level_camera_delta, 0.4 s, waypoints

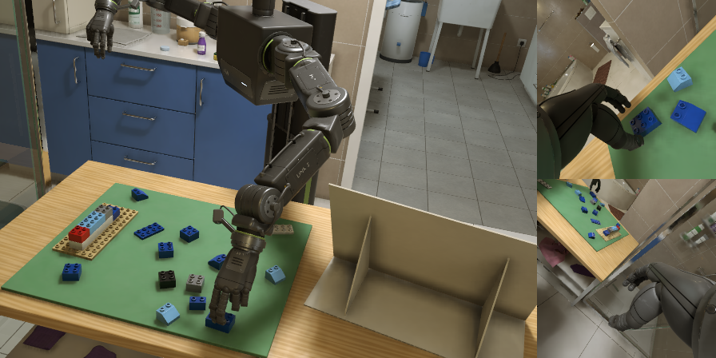R -442 475 1601, 0 100 0, -12 0 -99, 53, tips 13 6 104, 20 72 106, 6 72 105, -8 34 55, -18 33 50. L -14 688 773, 0 100 0, 34 0 94, 49, tips 13 -8 105, 20 -71 106, 5 -70 105, -8 -34 56, -18 -33 50. Base. Camera 742, 4 47 88, 100 -9 0

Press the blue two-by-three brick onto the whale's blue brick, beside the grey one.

R500500500500500500499t500500500i500500500m500501500r500500500l500500500 L499526500500500500487t500494500i500508500m501508500r500500500l500500499 B500500500
